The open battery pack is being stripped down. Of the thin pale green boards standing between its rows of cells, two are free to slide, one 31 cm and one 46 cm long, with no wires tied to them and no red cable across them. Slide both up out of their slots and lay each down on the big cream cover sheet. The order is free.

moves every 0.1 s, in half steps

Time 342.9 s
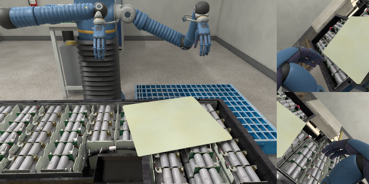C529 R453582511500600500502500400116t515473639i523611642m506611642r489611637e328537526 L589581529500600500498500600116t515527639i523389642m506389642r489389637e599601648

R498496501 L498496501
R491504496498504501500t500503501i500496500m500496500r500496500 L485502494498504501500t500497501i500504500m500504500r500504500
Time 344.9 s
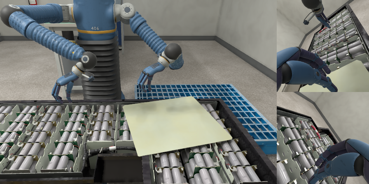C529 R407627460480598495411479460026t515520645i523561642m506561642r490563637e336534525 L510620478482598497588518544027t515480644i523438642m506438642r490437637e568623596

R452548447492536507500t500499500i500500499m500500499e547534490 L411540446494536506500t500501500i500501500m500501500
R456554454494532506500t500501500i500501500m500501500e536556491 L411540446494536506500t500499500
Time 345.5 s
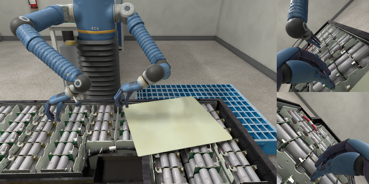C529 R397647449474597497404474486018t515526644i523558641m506560642r490563637e345548523 L482634461475597501597524505018t515474644i523442641m506440642r490437637e544624573

R496546497e522542499 L437552464495524503500t500507500
R498528501 L456558474497518502500
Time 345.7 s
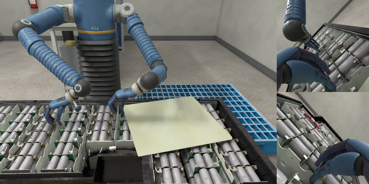C529 R397652448474597497404474486023t515523644i523561642m506561642r490563637e347552523 L476641457475597502597525496023t515477644i523439642m506439642r490437637e538625568

R499508503 L470558482498512501500
L484554491498506501500
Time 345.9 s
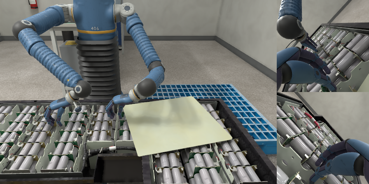C529 R397653448475597497404474486023t515523644i523561642m506561642r490563637e347552523 L473647455474597503596526493024t515478645i523439642m506439642r490437637e534625566

L489546497
L496530500
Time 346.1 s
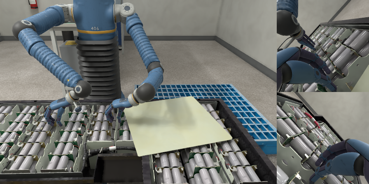C529 R397653448475597496404474486023t515523644i523561642m506561642r490563637e347553523 L473652455474596502596526492024t515478645i523439642m506439642r490437637e532626566

L498512501
R498496501
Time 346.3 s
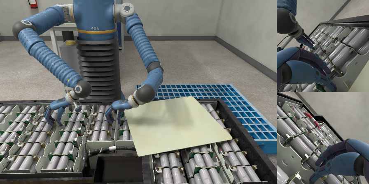C529 R397653448475597496404474486023t515523644i523561642m506561642r490563637e347553523 L473653455474597502596526492024t515478645i523439642m506439642r490437637e531627566

hold
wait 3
L499494503
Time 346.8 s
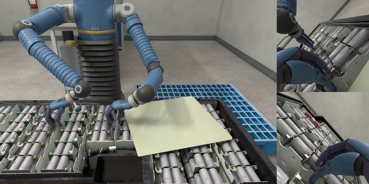C529 R397653448475597496404474486023t515523644i523561642m506561642r490563637e347553523 L473653455474597502596526492024t515478645i523439642m506439642r490437637e531627566

R497494504 L497492504
L497492504
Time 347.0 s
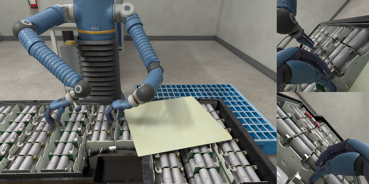C529 R397653448475597496404474486023t515523644i523561642m506561642r490563637e347552523 L473653455474597502596526492024t515478645i523439642m506439642r490437637e532627566

R498494501
hold
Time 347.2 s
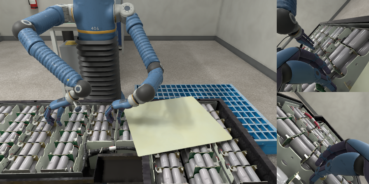C529 R397652448475597496404474486023t515523644i523561642m506561642r490563637e347552523 L472653455474597502596526492024t515478645i523439642m506439642r490437637e532627566

hold
L497510499500502500500t500499499m500501500r500501500
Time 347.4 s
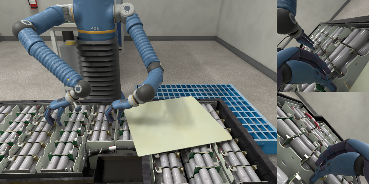C529 R397652448475597496404474486023t515523644i523561642m506561642r490563637e347552523 L473653455474597502596526492024t515478645i523439642m506439642r490437637e532627566

L494524497t500496499i500504500m500505500r500505500
L495530498t500495500r500505500
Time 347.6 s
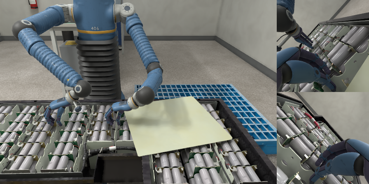C529 R397652448475597496404474486023t515523644i523561642m506561642r490563637e347552523 L472657455474597502596526491017t515474644i523441642m506442642r490441638e531627566

L498526501t500495499i500504500m500505500r500505500
R499496503 L498514501499500498500t500495499i500504500m500505500r500505500
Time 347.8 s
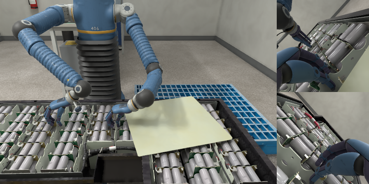C529 R397652448475597496404474486023t515523644i523561642m506561642r490563637e347552523 L472660455474597503596526491011t515471644i523444642m506445642r490444638e530628566

L498504501t500495499i500504500m500505500r500505500
Lt500501500i500504500m500505500r500505500
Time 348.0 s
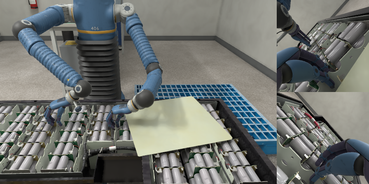C529 R397652448475597496404474486023t515523644i523561642m506561642r490563637e347552523 L472660455475597502596526491005t515468644i523447642m506448642r490447638e530628566

Li500504500m500505500r500505500
Li500504500m500505500r500505500
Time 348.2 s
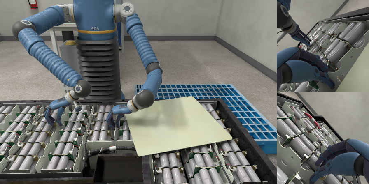C529 R397652448475597496404474486023t515523644i523561642m506561642r490563637e347552523 L472660455475597502596526491004t515470644i523449642m506452642r490450638e530628566

Li500504500m500504500r500505500
Li500505500
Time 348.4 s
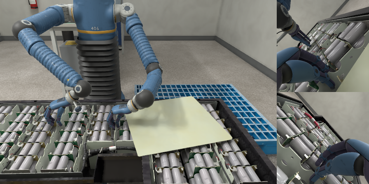C529 R397652448475597496404474486023t515523644i523561642m506561642r490563637e347552523 L472660455475597502596526491003t515470644i523451642m506453643r490453638e530628566

Lt500495500i499501499m500501499r500503500
Lt500484499i498505497m500504498r500503500
Lt501474497i497510494m500506496r500504498
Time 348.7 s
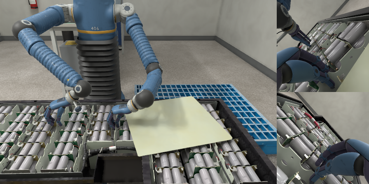C529 R397652448475597496404474486023t515523644i523561642m506561642r490563637e347552523 L472660455474597502596526491001t515468644i523451642m506453642r489454638e530628566

L498494501t502472496i497513494m500508496r500505497
L498488501i498514494m499509496r501506497
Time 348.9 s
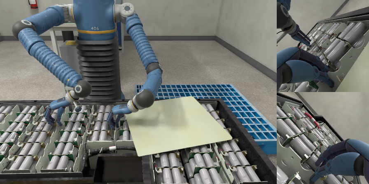C529 R397652448475597496404474486023t515523644i523561642m506561642r490563637e347552523 L472660455474597502596526491000t515466644i522452641m506453642r489454638e530628566

L498474501
L498456501m499509495
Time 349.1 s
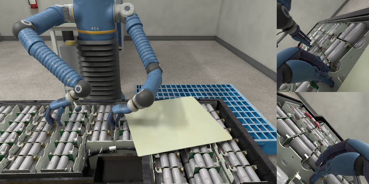C529 R397652448475597496404474486023t515523644i523561642m506561642r490563637e347552523 L472659454474597502596526491000t515466644i524452642m505454642r490455638e530628566

L498432501m500508495r500505497
L499410503
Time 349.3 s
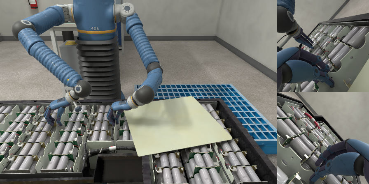C529 R397652448475597496404474486023t515523644i523561642m506561642r490563637e347552523 L472653454474597502596526491000t516466644i524453642m506454642r490455638e531626565

L499394503
L498384501
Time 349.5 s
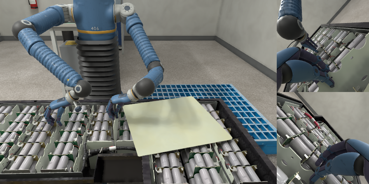C529 R397652448475597496404474486023t515523644i523561642m506561642r490563637e347552523 L472642455474597502596526491000t516466644i524453642m506454642r489455638e532624564

L498380501
L498380501
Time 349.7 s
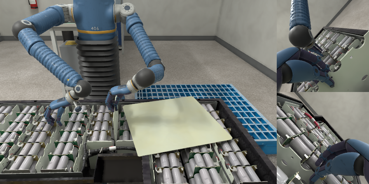C529 R397652448475597496404474486023t515523644i523561642m506561642r490563637e347552523 L472630454475597502596526491000t516466644i524452642m506454642r489455637e533620561

L499386503
L499392503
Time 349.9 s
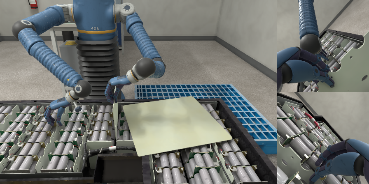C529 R397652448475597496404474486023t515523644i523561642m506561642r490563637e347552523 L472618454475597502596525491000t516466644i524452642m506454642r489455637e533616558

L498410501e501460472
L497432502e499466478
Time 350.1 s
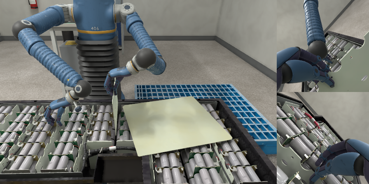C529 R397652448475597496404474486023t515523644i523561642m506561642r490563637e347552523 L472608454475597502596525491000t516466644i524452642m506454642r489455637e534611556

L498460501
hold
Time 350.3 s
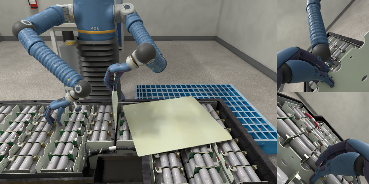C529 R397652448475597496404474486023t515523644i523561642m506561642r490563637e347552523 L472605454475597502596525491000t516466644i524452642m506454642r489455637e534609554

hold
hold
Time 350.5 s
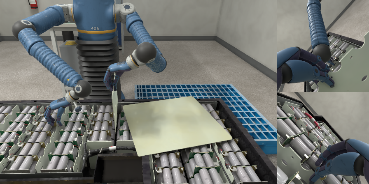C529 R397652448475597496404474486023t515523644i523561642m506561642r490563637e347552523 L472604454475597502596525491000t516466644i524452642m506454642r489455637e534609554

hold
L497494504
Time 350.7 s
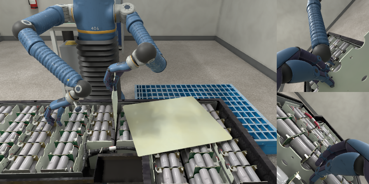C529 R397652448475597496404474486023t515523644i523561642m506561642r490563637e347552523 L472604454475597502596525491000t516466644i524452642m506454642r489455637e534609554

R498498501t500502500i500499501m500498500r500498500 L502494503502500499500
R496510500t500505500i500496501m500495500r500495500 L520494503504500491500
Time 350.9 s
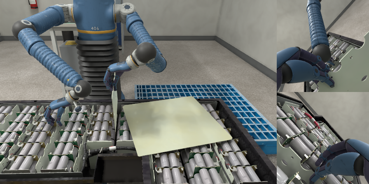C529 R397652448475597496404474486022t515524644i523561642m506561642r490562637e347552523 L472604455475597502596525491000t516466644i524452642m506454642r489455637e534609554

R495524498498502501500i500495500m500495500r500495500 L541494500504500482500t501473495i495514492m500507496r501504498
R495528498t500505500i500494500m500495500r500495500 L564496499505498472500
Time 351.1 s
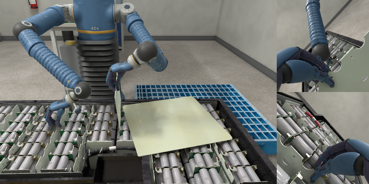C529 R397654448475597496404474486017t515526644i523559643m506558642r490559638e347554523 L475604455479598504597522492000t516466644i524452642m506454642r489455637e536607554

R497522499t500504500i500494500m500495500r500495500 L578496500508498466500e552436494
R497514502t500504500i500494500m500495500r500495500 L585494501509498463500r500502499e564416496
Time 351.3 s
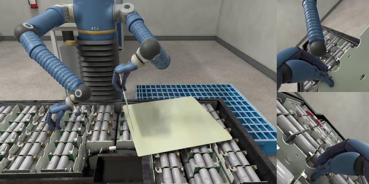C529 R396658447474596496404474487009t515530644i523554643m506554642r490555638e348557523 L485605454493600506599508493000t516465644i522451642m507454642r490457637e541601554

R497506504t500503499i500494499m500494499r500495500 L590496501508496461500e561414498
Rt499498500i500494500m500494500r500495500 L591500502506496462500e553416500
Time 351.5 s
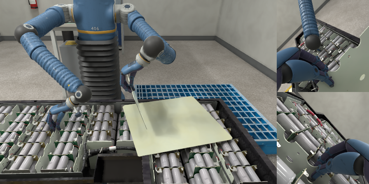C529 R396659448474596496404474487004t515531644i523550642m506550642r490552638e348557523 L496605454506599509600494494000t516465644i522451642m507454642r490456637e549591554

Ri500495500m500495500r500495500 L595506502507496464500e540434503
R498498501t500506500i499497498m500500499r500494500 L598508500506496465500e533440502
